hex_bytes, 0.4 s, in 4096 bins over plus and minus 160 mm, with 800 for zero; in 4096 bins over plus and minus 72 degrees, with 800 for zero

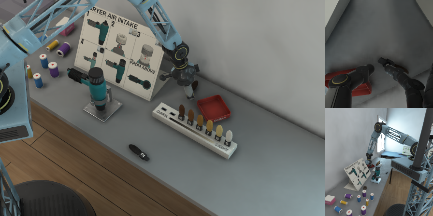R 137 1420 1311, 27 96 6, -10 -3 99, 23, tips 0 -23 176, 30 122 159, 0 24 179, -30 125 157. Base. Camera 1456, 1 76 65, 100 -1 0

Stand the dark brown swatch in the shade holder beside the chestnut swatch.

7CC81574980180C79FBFA8007B88008008008008008077EB800800800800800800
